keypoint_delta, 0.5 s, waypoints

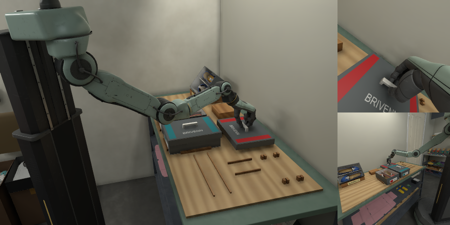R 354 676 1270, 4 100 1, 98 -4 18, 9, tips 20 41 148, 30 69 150, 9 69 150, -13 50 70. Base. Camera 767, -3 41 91, 100 7 0

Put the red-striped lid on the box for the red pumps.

R471418517509500500490500502t502517494i499492497m499492497r500501498 B500500500
